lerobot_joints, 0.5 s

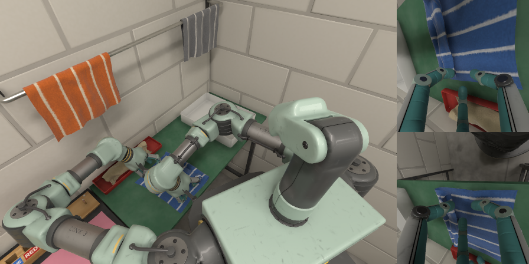R joints 87 -18 -103 97 132 -133 83, 350 91 877, 23 -39 -89, 19 92 -35, 34, tips 0 -25 146, 23 13 146, -21 12 147. L joints 81 53 -94 101 118 -62 15, 512 184 877, 10 -52 -85, -71 56 -43, 33, tips 0 23 146, 22 -13 146, -22 -13 146. Torso joints 349. Base. Camera -64 210 1625, 64 -27 -72, -42 -91 -3
{"right_j1.pos": 86.8, "right_j2.pos": -17.7, "right_j3.pos": -103.1, "right_j4.pos": 96.6, "right_j5.pos": 131.7, "right_j6.pos": -133.3, "right_j7.pos": 82.8, "right_grip.pos": 24, "right_thumb_x.pos": 0.0, "right_thumb_y.pos": -25.0, "right_thumb_z.pos": 146.2, "right_index_x.pos": 22.5, "right_index_y.pos": 13.1, "right_index_z.pos": 146.2, "right_middle_x.pos": -21.3, "right_middle_y.pos": 12.2, "right_middle_z.pos": 146.6, "left_j1.pos": 80.8, "left_j2.pos": 52.9, "left_j3.pos": -93.9, "left_j4.pos": 100.8, "left_j5.pos": 118.1, "left_j6.pos": -62.4, "left_j7.pos": 15.2, "left_grip.pos": 24, "left_thumb_x.pos": 0.0, "left_thumb_y.pos": 23.5, "left_thumb_z.pos": 146.4, "left_index_x.pos": 22.1, "left_index_y.pos": -12.8, "left_index_z.pos": 146.3, "left_middle_x.pos": -21.8, "left_middle_y.pos": -12.7, "left_middle_z.pos": 146.2, "t1.pos": 349.1, "forward.pos": 0.0, "left.pos": 0.0, "turn_left.pos": 0.0}

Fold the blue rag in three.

{"right_j1.pos": 82.8, "right_j2.pos": -15.4, "right_j3.pos": -98.0, "right_j4.pos": 99.2, "right_j5.pos": 128.0, "right_j6.pos": -135.1, "right_j7.pos": 71.8, "right_grip.pos": 14, "right_thumb_x.pos": 0.0, "right_thumb_y.pos": -17.4, "right_thumb_z.pos": 146.2, "right_index_x.pos": 15.7, "right_index_y.pos": 9.5, "right_index_z.pos": 146.3, "right_middle_x.pos": -13.6, "right_middle_y.pos": 7.4, "right_middle_z.pos": 146.7, "left_j1.pos": 82.0, "left_j2.pos": 50.7, "left_j3.pos": -93.1, "left_j4.pos": 97.8, "left_j5.pos": 122.7, "left_j6.pos": -74.0, "left_j7.pos": -0.7, "left_grip.pos": 14, "left_thumb_x.pos": 0.0, "left_thumb_y.pos": 15.9, "left_thumb_z.pos": 146.4, "left_index_x.pos": 15.0, "left_index_y.pos": -9.2, "left_index_z.pos": 146.3, "left_middle_x.pos": -15.4, "left_middle_y.pos": -9.3, "left_middle_z.pos": 146.2, "t1.pos": 349.0, "forward.pos": 0.0, "left.pos": -0.1, "turn_left.pos": 0.0}
